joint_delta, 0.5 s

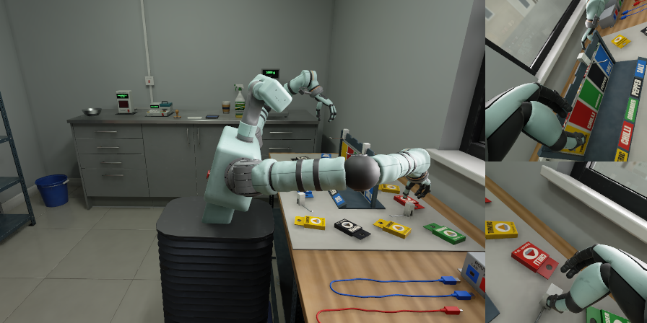R joints 111 53 -91 74 -91 49 -155, 694 -86 88, -8 33 -94, 97 24 0, 39, tips 12 14 105, 18 65 105, 3 65 105. L joints 113 103 -58 109 145 -97 40, 461 297 289, 0 -2 -100, -86 51 -1, 36, tips 12 -15 105, 18 -63 105, 4 -63 105. Torso joints 141. Base. Camera 105 -1025 538, -2 94 -33, 100 2 0

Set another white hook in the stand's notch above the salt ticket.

R493498500498498493501501t500499499i500499500m500500500 L500499500500500500501501t500500500m500500500 B500500500
